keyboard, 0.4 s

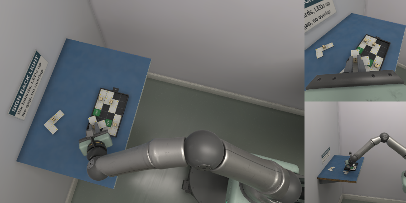R -234 960 173, -27 63 72, 94 0 35, 12. Base. Camera 1983, 0 96 28, 100 0 0

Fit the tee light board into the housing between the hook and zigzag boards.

> d10 w29 e17 x12
